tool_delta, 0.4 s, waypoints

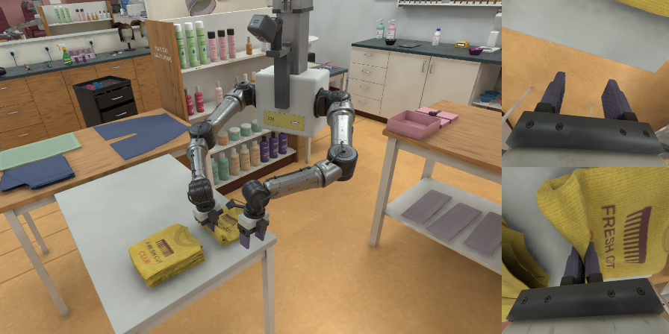R -184 790 917, 11 99 9, 78 -14 61, 6. L -33 746 791, -11 99 -9, 74 14 66, 57. Base. Camera 831, -3 51 86, 100 5 0

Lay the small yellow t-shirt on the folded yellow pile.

R526492499500500500496 L501500500 B500500521
